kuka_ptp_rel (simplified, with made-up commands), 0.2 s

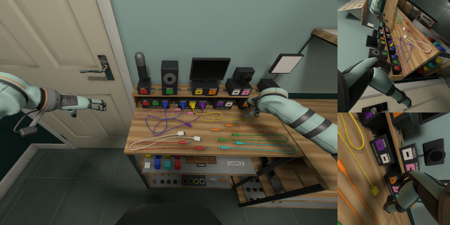R joints 38 66 -31 103 58 -88 54, 550 -409 908, 2 -43 -90, 100 5 0, 17, tips 14 18 90, 14 61 91, 5 36 62. L joints 23 82 -3 128 104 -71 -10, 443 287 1026, 40 17 -90, -37 93 0, 81, tips 13 10 103, 18 -89 104, 3 -90 105. Torso joints 241. Base. Head 0 41. Camera 143 0 1363, 66 0 -75, 0 -100 0

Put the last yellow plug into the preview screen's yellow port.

R: PTP_REL {A1 -0.01, A2 -2.01, A3 -0.90, A4 -4.55, A5 -3.11, A6 1.13, A7 0.98}
